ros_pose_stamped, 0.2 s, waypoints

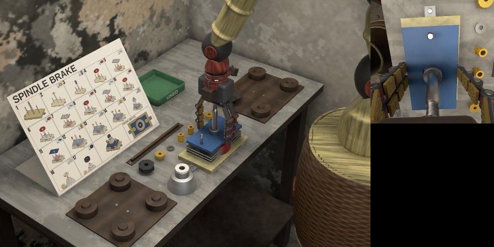R 448 -112 73, 0 0 -100, 91 -41 0, 89. Base. Camera 223 1225 1072, 19 -79 -58, -97 -22 -1
pose: {position: {x: 0.4481, y: -0.1123, z: 0.0729}, orientation: {x: -0.840, y: -0.542, z: 0.001, w: 0.001}}
gripper: {position: 0.0893}
base: {forward: 0.0000, left: 0.0000, turn_left: 0.000}

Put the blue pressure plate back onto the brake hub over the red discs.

pose: {position: {x: 0.4481, y: -0.1125, z: 0.0684}, orientation: {x: -0.840, y: -0.543, z: 0.000, w: 0.001}}
gripper: {position: 0.0792}
